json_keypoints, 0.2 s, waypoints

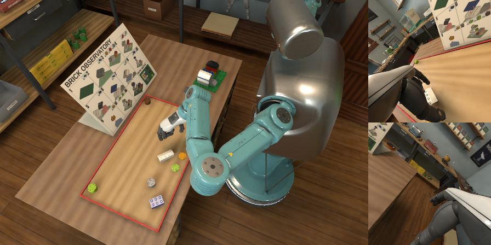R 419 -420 204, 0 0 -100, 98 -20 0, 96, tips 15 -12 123, 21 106 124, 4 106 125. L 457 331 91, -2 -1 -100, -65 -76 2, 49, tips 15 -3 124, 15 -91 125, 6 -43 74. Base. Camera 229 743 888, 21 -51 -83, -92 -40 1
{"right": {"points": [419.6, -420.7, 323.8, 362.6, -408.7, 203.9, 476.3, -431.7, 203.6], "thumb": [15.0, -12.0, 123.1], "index": [21.2, 105.6, 124.2], "middle": [4.0, 106.3, 125.3]}, "left": {"points": [458.8, 332.2, 210.6, 434.2, 304.8, 91.3, 479.4, 357.3, 90.0], "thumb": [15.4, -2.8, 124.1], "index": [15.2, -90.7, 125.3], "middle": [6.1, -43.5, 74.3]}, "base": [0.0, 0.0, 0.000]}

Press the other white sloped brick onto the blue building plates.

{"right": {"points": [419.3, -420.6, 324.2, 362.4, -408.7, 204.3, 476.1, -431.8, 204.2]}, "left": {"points": [457.0, 378.7, 199.2, 434.1, 351.0, 79.6, 477.5, 405.7, 78.9], "thumb": [15.4, -2.6, 124.0], "index": [15.2, -90.9, 125.3], "middle": [6.1, -43.7, 73.9]}}
